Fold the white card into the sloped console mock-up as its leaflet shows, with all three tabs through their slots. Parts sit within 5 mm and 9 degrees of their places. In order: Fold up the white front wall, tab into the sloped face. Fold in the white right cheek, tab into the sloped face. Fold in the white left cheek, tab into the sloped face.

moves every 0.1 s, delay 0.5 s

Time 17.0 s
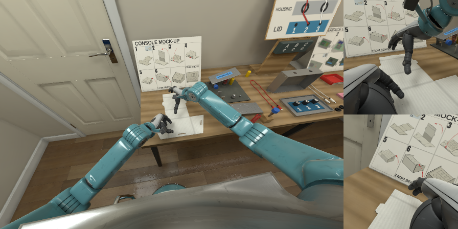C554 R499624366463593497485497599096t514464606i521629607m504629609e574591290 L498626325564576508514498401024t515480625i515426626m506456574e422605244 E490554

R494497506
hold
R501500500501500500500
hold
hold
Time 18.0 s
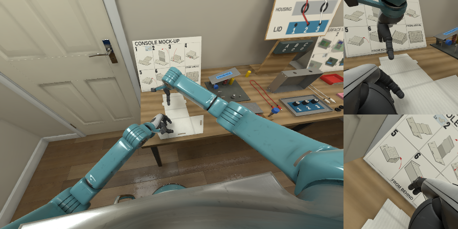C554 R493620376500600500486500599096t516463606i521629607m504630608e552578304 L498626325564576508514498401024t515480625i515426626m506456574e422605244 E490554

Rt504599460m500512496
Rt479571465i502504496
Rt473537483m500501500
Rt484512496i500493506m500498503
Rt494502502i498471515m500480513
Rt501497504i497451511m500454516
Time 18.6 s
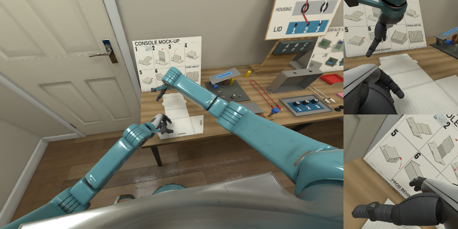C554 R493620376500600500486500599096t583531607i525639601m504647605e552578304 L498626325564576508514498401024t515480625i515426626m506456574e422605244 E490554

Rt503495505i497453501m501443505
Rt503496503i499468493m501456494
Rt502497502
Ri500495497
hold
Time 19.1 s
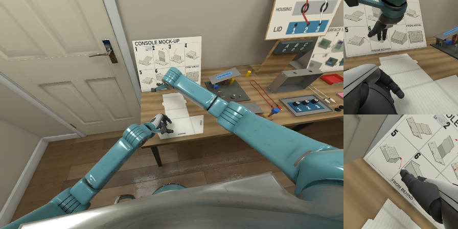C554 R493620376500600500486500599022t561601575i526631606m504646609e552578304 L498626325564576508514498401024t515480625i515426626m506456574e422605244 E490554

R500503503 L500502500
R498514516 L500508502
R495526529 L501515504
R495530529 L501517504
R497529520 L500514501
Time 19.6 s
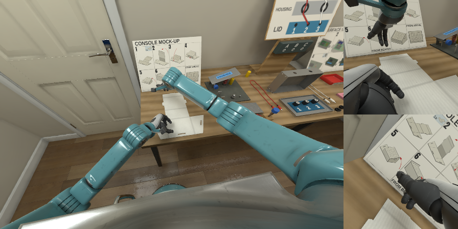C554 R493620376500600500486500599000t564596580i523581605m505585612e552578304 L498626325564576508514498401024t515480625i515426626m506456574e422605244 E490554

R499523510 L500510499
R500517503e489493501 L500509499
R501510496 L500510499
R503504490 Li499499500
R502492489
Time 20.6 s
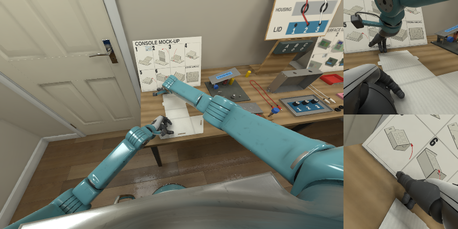C554 R492636385500600501485499599000t564596580i523580605m505586612e540572305 L498632327565576509514499401024t516481625i516427625m506456574e422606244 E490554

R504473477m501487497 Lt498498500i499499500
R503483481m501486497 Lt499493500i500504500m500500498
R500497501m501488498 Lt499490499i500508499m500500497
R496512524m500490499 Li500507499m500500497
R494525535 Lt499495499i500504499m500500497
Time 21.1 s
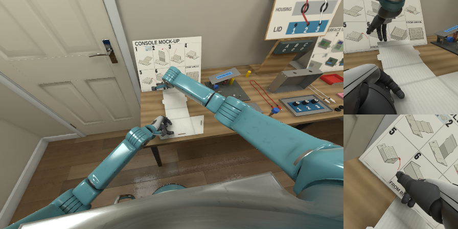C554 R492620380500600501485499599000t564596580i523580605m504592612e551574306 L498632327565576509514499401025t516482624i516428625m506456574e422606243 E490554

R494532533m500499500 Lt498500500i499501500m500500497
R496538521m500506502 L500508497t498502500i499500500m500500497
R499540509m500507502 Lt498503501i499499501
R500528502m500506501 Lt498504501i499498501
R500512500 Lm500500501
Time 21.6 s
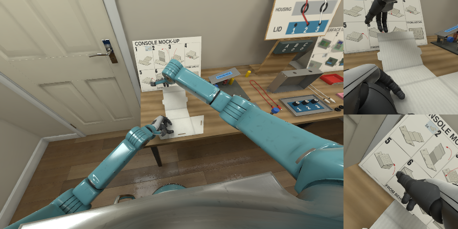C554 R493613379500600500485500599000t564596580i523580605m505579609e552573307 L498632327565576509514500401017t517475624i516430625m506456572e422606243 E490554

Lt498504500m500500502
Li499497500m500500503
Lt498504500
Lm500500502
R500501501
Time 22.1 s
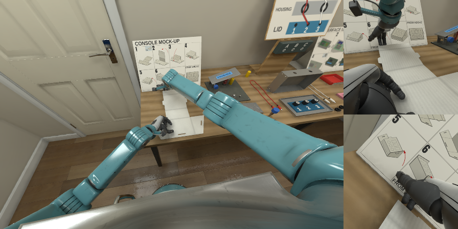C554 R491630388500600499485501599000t564596580i523580605m505582611e538569306 L498632327565576509514500401017t517475624i516430625m506456568e423606243 E490554

Lm500500501
R500501502 Lm500500501
hold
hold
R500500500
hold
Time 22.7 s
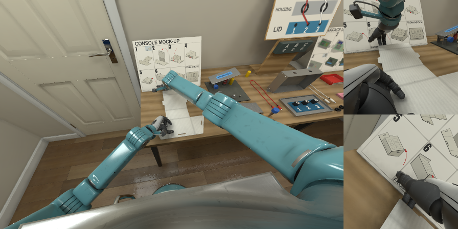C554 R491631388500600500485500599000t564596580i523580605m505584611e538570306 L498632327565576509514500401018t517476624i516429625m506456572e423606243 E490554

R501503499
R501508496
R501511493 Lt498504501m500500501
R502508489
R502503488e518511498
R503500488
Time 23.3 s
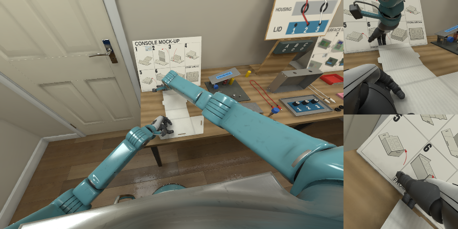C554 R491631388500600500485500599000t564596580i523580605m505584611e538569306 L498632327565576509514500401018t517476624i516429625m506456572e422606243 E490554

R502490487
R502472485
R503457483
R504453478499499501500
R505455473499499503500
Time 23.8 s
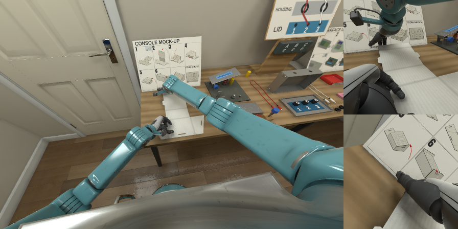C554 R492635384500600500485500599000t564596580i523580605m505584611e543574305 L498632327565576509514500401018t517476624i516429625m506456573e422606243 E490554

R507459468498498506500e530501499
R508463463497496507500i500499500
R510469459496495508500
R510475455495494508500
R511480453494492508500
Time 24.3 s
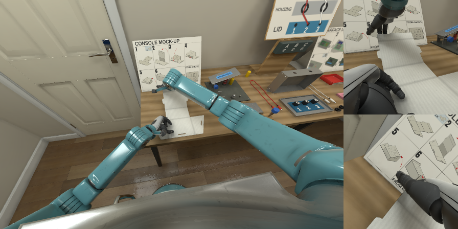C554 R493619375499600501485499599000t564596580i523581605m505584611e555577305 L498632327565576509514499401018t517476624i516429625m506456573e422606243 E490554

R512485453494491508500
R512490454495489509500i500498500
R512495458496487510500e534506481
R511501465498485510500
R511507471500485510500
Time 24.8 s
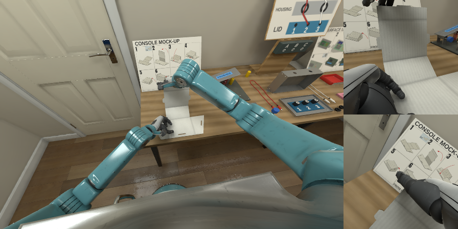C554 R497601354486599497478500598000t564596580i523581605m505584611e570579302 L498632327565576509514499401019t517476624i516429625m506456573e422606243 E490554

R511509473501485510500i499499500
R510510475502484510500
R509512479504484509500
R508514484506484507500
R507515487508485506500
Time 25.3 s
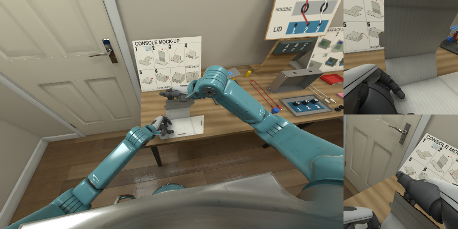C554 R502596333473596487460501592000t564596580i523580605m505584611e587583292 L498632327565576509514499401018t517476624i516429625m506456573e422606244 E490554

R506516490509485506500i501500500
R506517491510486505500
R506517492511486504500
R506518494511486503500
R505518496512486502500
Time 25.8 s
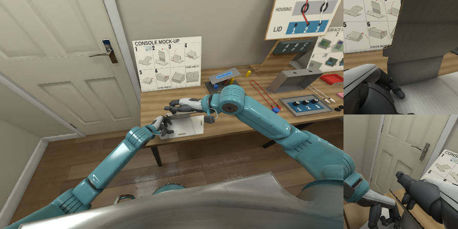C554 R506601318462591483435486574000t564596580i522580605m505584611e603583278 L498632327565576509514499401019t517476624i516429625m506456573e422606244 E490554

R504518497513487501500
R504518499514488500500
R503519500514488500500m500499501
R503520501515489499500
R502521501515489497500
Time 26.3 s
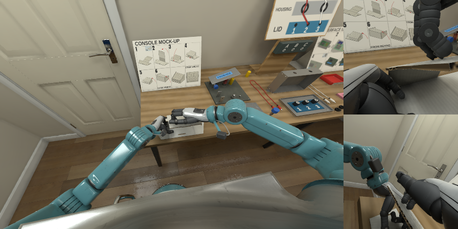C554 R509609314458590490420468550000t564596580i523581605m505584611e611580271 L498632327565576509514500401019t517476624i516429625m506456573e422606243 E490554

R502521502515490496500
R502519503513492497500
R502515502509494497500m500498500
R501508502
R500503501
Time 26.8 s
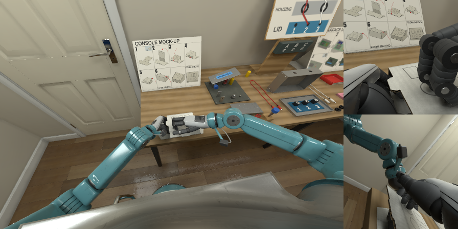C554 R511619313458591504412458522000t564596580i523580605m505585611e612580269 L498632327565576509514500401019t517476624i516429625m506456573e422606243 E490554

R500501501500500500500
hold
hold
R503503490506498497500
R505505480511495495500
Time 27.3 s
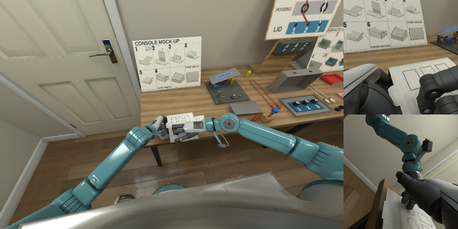C554 R512627315462591516408461503000t564596580i523580605m505584611e610582269 L498632327565576509514500401019t517476624i516429625m506456573e422606243 E490554

R505507479509496496500m500499500
R502508485
R501510492
R500510498
R500510503 L500508498498499501500
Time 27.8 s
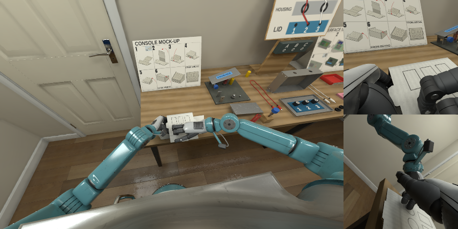C554 R512627313463591519408462500000t564596580i523580605m505584611e611581268 L498632327565576509514500401019t517476624i516429625m506456573e422606243 E490554

R500509507m500500501 L500508499498499500500e498499500
R499509510 L500508499498500499500e497499500
R499509512m500501502 L500508498498500498500e499500498
R499509514m500501503 L500508498498499498500e501502496
R499508514m499502504 L500508498498499498500e501502495
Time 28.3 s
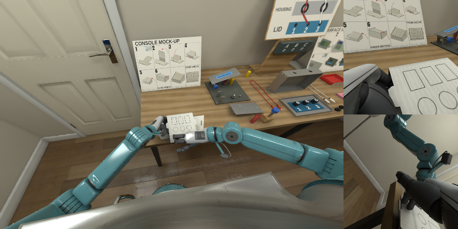C554 R514631307465590526406465494000t564596580i523580605m504583610e613580264 L498632327565575509514500401019t518476624i517429625m506456573e422606243 E490554

R500509513m499502505 L501508498499499498500e501502495
R500509511m498503505 L501508497499498498500e501502494
R500509510m498504506 L501508497499498498500e502502494
R500508509 L502508497498499499500e503502495
R500507508m498505506
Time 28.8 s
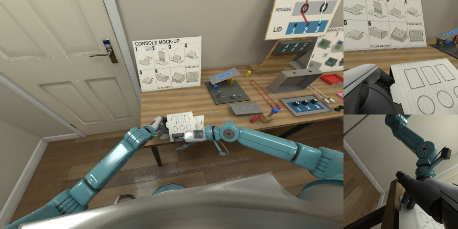C554 R513633310464590525407465493000t564596580i523580605m506583608e611582266 L498632327570571509514499401018t518476624i517430625m506456573e420605243 E490554

L502507497498499501500
Rm498506507
hold
Rm498507507
R500505506 L502507498498499503500
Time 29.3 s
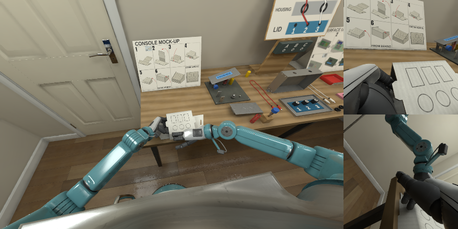C554 R513635312464590525407464492000t564596580i523580605m505582609e610583267 L497632328575566510514499401018t518476624i517430625m506456573e418605242 E490554

R500502503m498508507 L503507498498500504500
R500500501 L503507498498500506500
R500499501m498507505 L503507497497499507500
R500498501m498506503 L503506497497499508500
R500498501 L503506498497499508500
Rm499504501 L503507498498499507500
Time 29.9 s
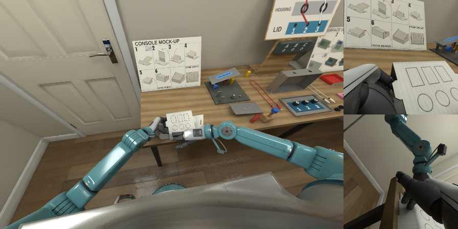C554 R513635312463589526407464492000t564596580i523580605m505583610e610583267 L497632328575565510514499401018t517475624i517429625m506456573e418605242 E490554

hold
R500501503m499502500
Rm500500499
Rm500499499
Rm500498499
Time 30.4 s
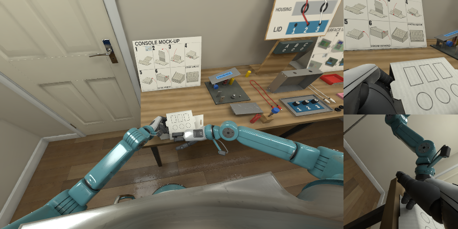C554 R513633311464590525407465493000t564596580i523580605m504587615e611582266 L497632327570571509514499401018t517475624i517429625m506456573e420605243 E490554

Rm500498499
Rm500497499
Rm500497499
Rm500497499
Rm500497500
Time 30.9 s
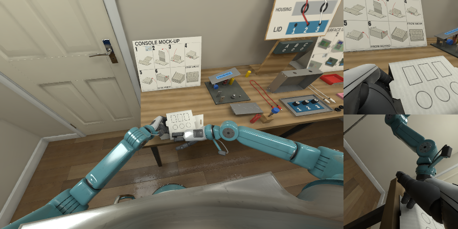C554 R513633310465590525407465493000t564596580i523580605m504588613e611582266 L497632327568573509514499401018t518476624i517429625m506456573e421605243 E490554

Rm500496500
hold
R501498502
R501495501
R501493501 L501507498498499503500
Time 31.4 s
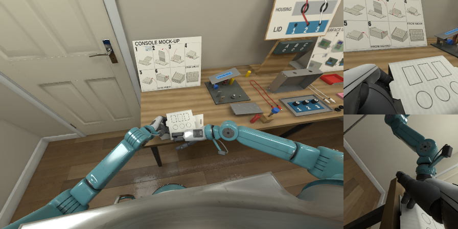C554 R513633311465590525406465493000t564596580i523580605m505586611e611582266 L498632327568573509514499401018t518476624i517429625m506456573e421605243 E490554

R500493500 L501507498498499504500
R500493500 L502507498497500506500
R500494500 L502507498497500508500
Rm499500501 L501507498498500507500
L501508498498500506500
Rm500501501 L500508498
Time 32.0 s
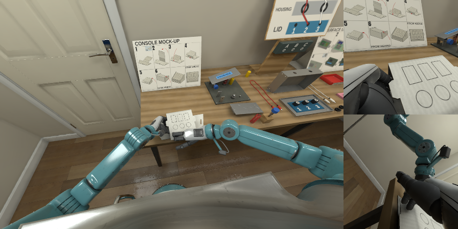C554 R513631311465590525406466494000t564596580i523580605m505583611e612581266 L498632327567573509514499401018t517476624i517429625m506456573e421606243 E490554

Rm500501500 L500508498
hold
Rm500501500
Rm500501500
R500502500
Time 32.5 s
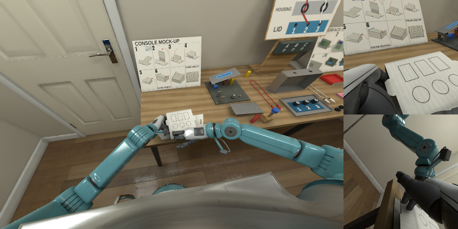C554 R513629310465590525406465494000t564596580i523580605m504583611e612580266 L498632327560580509515500401019t517476624i517429625m506456573e423605245 E490554

R500504499m501502500
R500506499
R500507500
R500507501m500500501
R500507503
R499508504 L500508498498499500500
R499508506m500499502 L499508498498499499500
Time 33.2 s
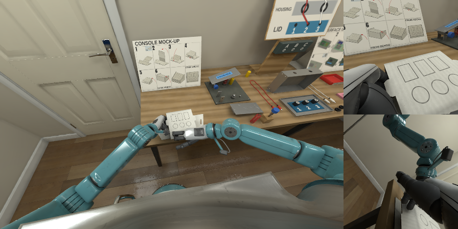C554 R513630310465590525406465494000t564596580i523580605m505584611e612581266 L498632327559580508514500401019t518476624i517429625m506456573e424605245 E490554

R499508507 L499509498499500497500
R500508508 L499509498499500496500
R500508507 L499509498498499496500
R500508507 L500508498498499496500
R500507506m499500503 L500508498
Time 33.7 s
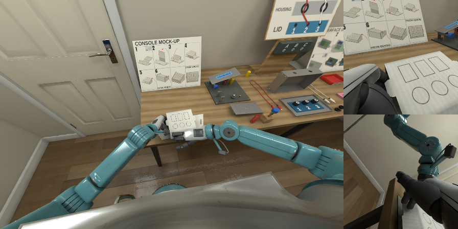C554 R513632311464590525407465494000t564596580i523580605m505585610e612582266 L498632327561579509515500401019t518476624i517429625m506456573e423605245 E490554

L501508498498499500500
hold
hold
Rm498500502
hold
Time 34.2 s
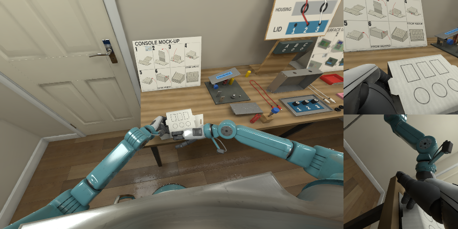C554 R512635313464590525407465493000t564596580i523580605m506584610e610583267 L498632327568572509514499401019t518476624i517429625m506456573e421606243 E490554

Rm498501502
hold
hold
R501503505 L501508497499500501500
R501504506 L501508497499500500500
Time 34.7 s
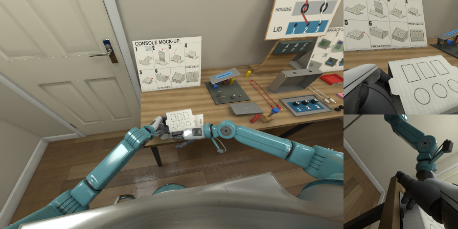C554 R512635313464590525407465493000t564596580i523580605m505584611e610583267 L498632327569572510515499401019t517477624i517429625m506456573e421606243 E490554

R500505506m499501501 L501508498498500499500
R500506506 L500508498498499498500
R500506506 L500508497499499498500
L500508497499500498500
Rm499501502
